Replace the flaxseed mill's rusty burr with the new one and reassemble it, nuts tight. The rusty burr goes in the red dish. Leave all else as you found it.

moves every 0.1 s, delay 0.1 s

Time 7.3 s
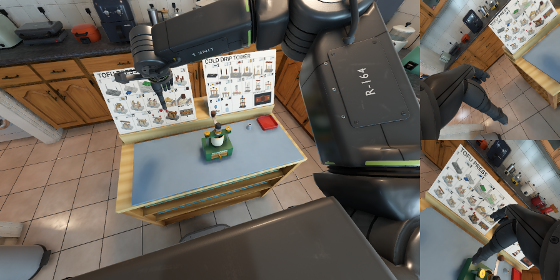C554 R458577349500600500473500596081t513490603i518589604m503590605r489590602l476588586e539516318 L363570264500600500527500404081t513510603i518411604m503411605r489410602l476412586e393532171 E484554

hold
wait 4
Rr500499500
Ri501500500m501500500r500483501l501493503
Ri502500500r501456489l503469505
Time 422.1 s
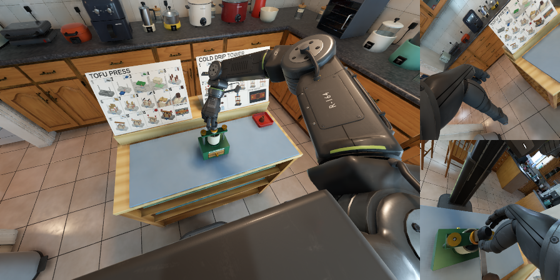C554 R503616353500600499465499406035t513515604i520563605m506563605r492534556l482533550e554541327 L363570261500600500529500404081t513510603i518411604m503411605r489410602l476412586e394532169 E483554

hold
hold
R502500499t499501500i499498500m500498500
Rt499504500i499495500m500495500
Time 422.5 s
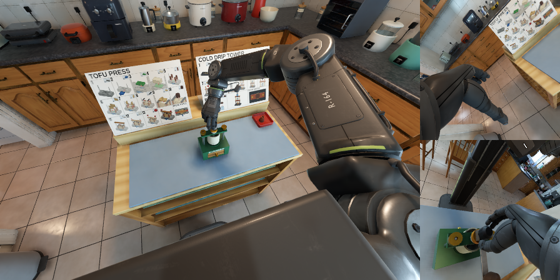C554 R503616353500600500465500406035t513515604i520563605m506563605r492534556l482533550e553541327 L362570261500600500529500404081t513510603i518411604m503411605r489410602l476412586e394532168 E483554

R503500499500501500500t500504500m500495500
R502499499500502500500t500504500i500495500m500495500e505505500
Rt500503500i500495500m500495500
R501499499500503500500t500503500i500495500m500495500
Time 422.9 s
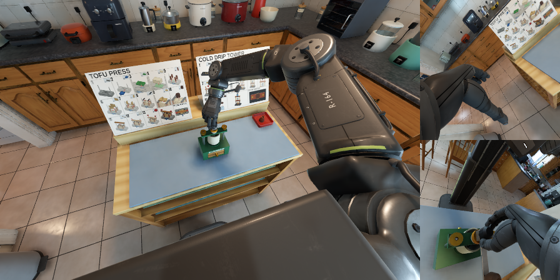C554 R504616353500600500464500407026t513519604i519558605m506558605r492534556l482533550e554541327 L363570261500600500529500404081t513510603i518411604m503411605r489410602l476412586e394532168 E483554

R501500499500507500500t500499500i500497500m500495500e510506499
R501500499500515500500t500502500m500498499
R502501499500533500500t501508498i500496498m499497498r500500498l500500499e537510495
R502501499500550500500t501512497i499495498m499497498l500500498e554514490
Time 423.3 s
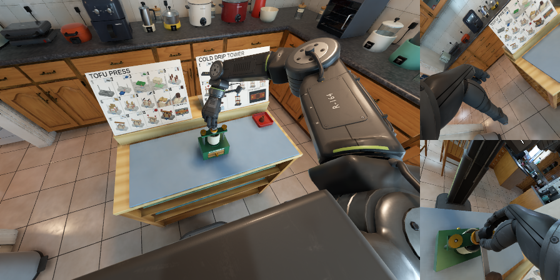C554 R504616353501600500457500410023t512519604i520555606m506554606r492534556l482533550e557543327 L363570261500600500529500404081t513510603i518411604m503411605r489410602l476412586e394532169 E483554

R503500499501563501500r500500497e564514485
R503499499501568501500t503512498i499495499m500497499l501500498
R502499499501570501500t504513497i499494498m500496498r500500498l501500498
R501499499500568501500t505512497i499492498m500494498r500500498
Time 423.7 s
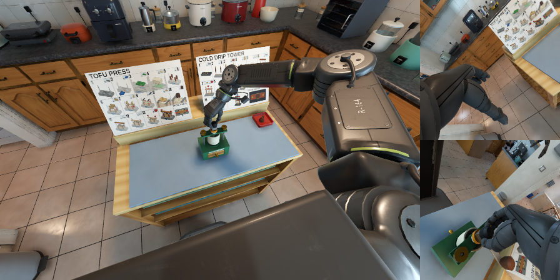C554 R504616353502600500412502452020t510522603i520555605m505554605r492534553l482533548e575546323 L363570261500600500529500404081t513510603i518411604m503411605r489410602l476412586e394532168 E483554

R500499498500557502500r500500498l500500498
R500499498500544502500r500500498l500500498e501464493
R500499497501534502500r500500498
R501499497500530501500e481461498
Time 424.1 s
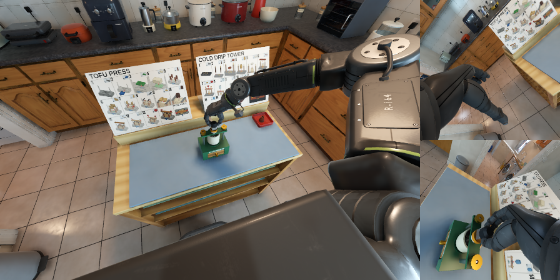C554 R504616354501600500402501519020t511522604i520555605m505554605r492534551l483533546e582537319 L362570261500600500529500404081t513510603i518411604m503411605r489410602l476412586e393532169 E483554

R501499496500530500500t504513497r500501498l500501498e488477499
R500500495499535500500e510513499
R500500497500543500500e522540500
R501499498501552501500t508512497r499501499l500501499e517549503
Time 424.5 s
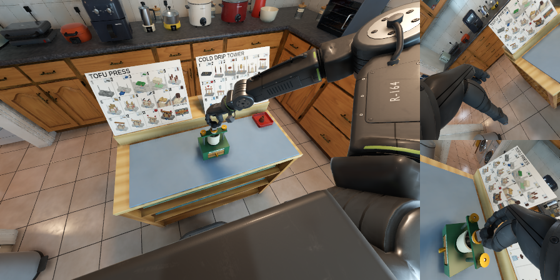C554 R504616353501600499415502552020t509522604i520554605m505554605r492534549l482534544e580529318 L363570261500600500529500404081t513510603i518411604m503411605r489410602l476412586e394532168 E483554

R502498499502561500500
R501499499502567500500e475520515
R499499498502569500500e453505520
R498499498501570500500t504511497i498490497r500501499l500501500e436486520
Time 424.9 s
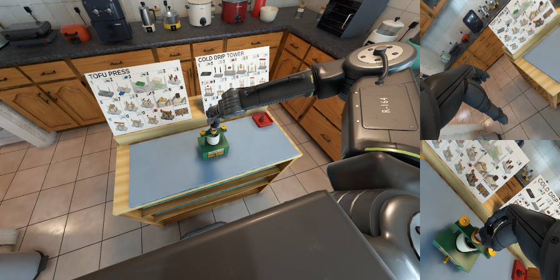C554 R504616353500600498464502593020t512523604i520556605m505554605r491535548l482535543e581542320 L362570261500600500529500404081t513510603i518411604m503411605r489410602l476412586e393532168 E483554

R499499498501570499500e425472516
R499499498501570498500e417462508
R499499498501570498500e415463500
R499499499501570498500e419468493
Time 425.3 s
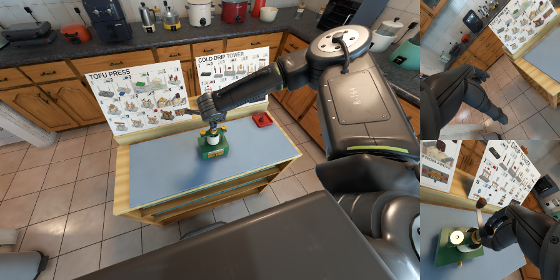C554 R504617353499600499542502591019t513523604i519556605m505554605r491536547l482535543e560535325 L362570261500600500529500404081t513510603i518411604m503411605r489410602l476412586e393532168 E483554

R500499499501571498500e426478489
R499498499501561499500e440488489
R499498500500539499500
R499498500500518500500
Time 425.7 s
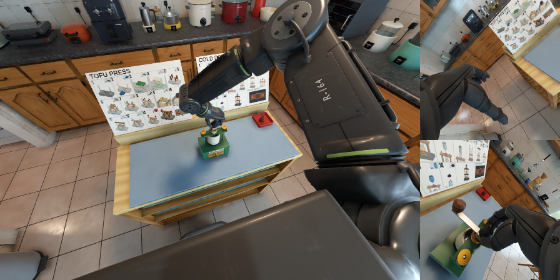C554 R504616353500600500594500534019t513523604i519556605m505554605r491536547l482535543e537526323 L363570261500600500529500404081t513510603i518411604m503411605r489410602l476412586e394532169 E483554

hold
hold
hold
R500499500500499500500t502509498i499492498m500496499
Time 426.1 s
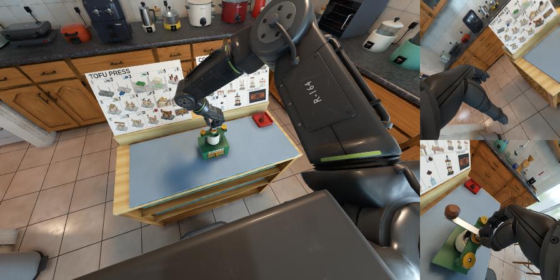C554 R504616353500600500598500519020t513523604i519556605m505554605r491536547l482535543e532526322 L363570261500600500529500404081t513510603i518411604m503411605r489410602l476412586e393532169 E483554

R500499500500497500500t501503499i500497499m500498499
R500499500500490500500t500499500i500501500m500501500
R500499500500481500500i500501500e501491497
R501499500500464500500t500498500i500501500m500501500
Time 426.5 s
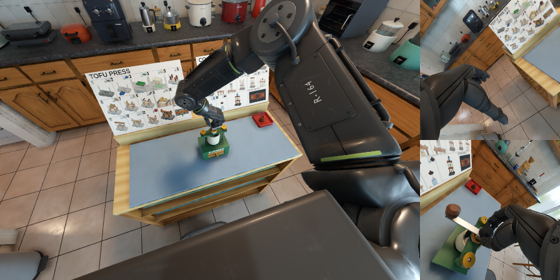C554 R504616353500600500598500522021t513522604i519557606m505555605r491536547l482535543e533526322 L362570261500600500529500404081t513510603i518411604m503411605r489410602l476412586e394532169 E483554

R502499500500448500500t500497500i500501500m500502500e523487499
R502499499500436500500t500494501i500505500m500506500r500500501l500500501
R501500499500432501500m501507500r500500503l500498502e555500505
R501500498499431501500r500499503l501497503e572516507
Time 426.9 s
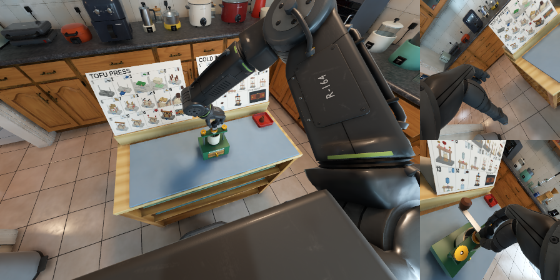C554 R504616354501600500574500567027t513519604i519560606m504558605r491536547l482535543e539521322 L363570261500600500529500404081t513510603i518411604m503411605r489410602l476412586e394532169 E483554

R500500498500431501500r500498505l500499503e587533506
R501499499500431501500r500499504l500500502e590544499
R502499499501431501500r500500503l500500502e587547490
R503499500501431501500m500499500r500500502e578544483
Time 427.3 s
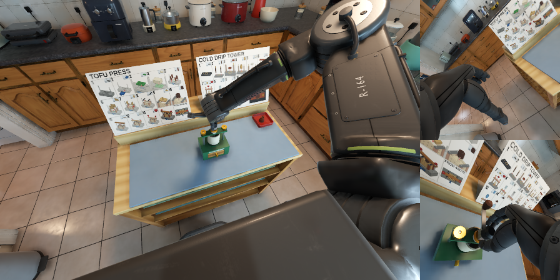C554 R503616353501600498504502600035t513516605i519563606m505564605r492534552l482534546e564528323 L363570261500600500529500404081t513510603i518411604m503411605r489410602l476412586e394532169 E483554

R504500500501432501500r500500502e558533482
R504500501500438502500l500500501e534512486
R502499501500446502500r500500501l500500501e515498492
R501499502500452502500l500500501e506501497
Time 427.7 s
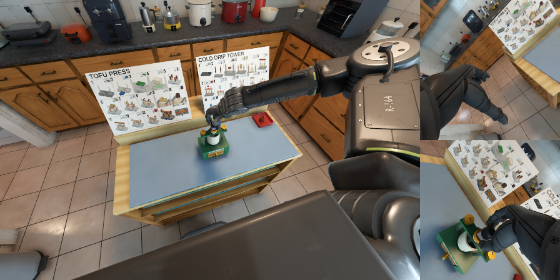C554 R503616353502600499432502573035t513515605i519563606m505563605r492534555l482533548e584539318 L362570261500600500529500404081t513510603i518411604m503411605r489410602l476412586e393532169 E483554

R500498502501454502500l501500501e507520499
R500499502500453502500l501500501e506538501
R501499500499450502500
R502499499499444501500l500500501
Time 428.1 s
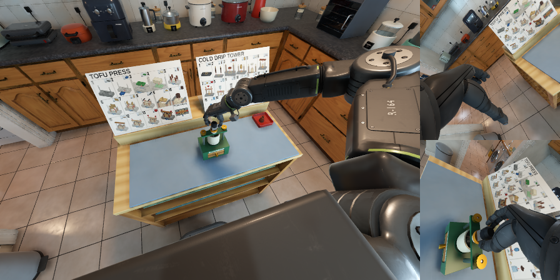C554 R504616354502600500404502527035t513515605i519563606m505563605r492534555l482533549e587544317 L362570261500600500529500404081t513510603i518411604m503411605r489410602l476412586e394532169 E483554

R501499499499437502500
R500499499499432501500e457518519
R499499499499432501500e448508520
R499499498500440501500e447497519
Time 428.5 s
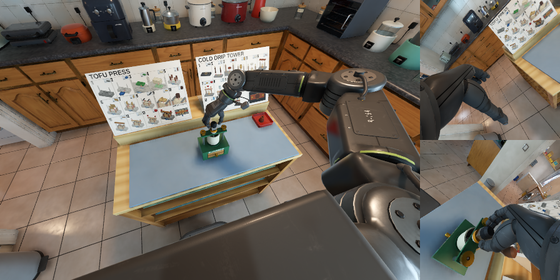C554 R504616354501600500408501460035t513515605i519563606m505563605r492534555l482533550e580554321 L362570261500600500529500404081t513510603i518411604m503411605r489410602l476412586e393532169 E483554

R499499497500448501500e445478515 Le499500501
R500500497500455500500e437456512
R502499500501468499500e446456507
hold
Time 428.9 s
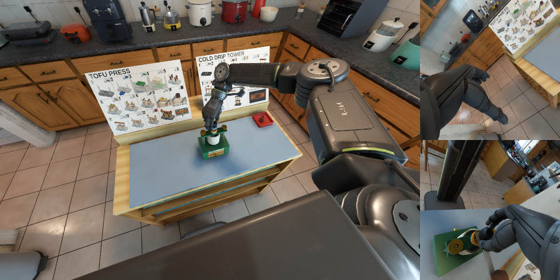C554 R503617352499600499452498413035t513515605i519563606m505563605r492534555l482533550e562549326 L363570261500600500529500404081t513510603i518411604m503411605r489410602l476412586e394532168 E483554

R504498503501494498500
hold
R503499500
hold
